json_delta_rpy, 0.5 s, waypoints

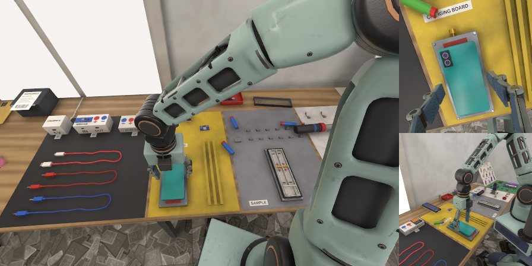R 194 326 51, 1 1 -100, 40 -92 0, 88. Base. Camera -9 160 594, 57 20 -79, 33 -94 0

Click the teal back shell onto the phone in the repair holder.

{"arm": {"position": {"x": -26.4, "y": -11.7, "z": 88.6}, "rotation": {"roll": -0.1, "pitch": 0.0, "yaw": 0.0}}}
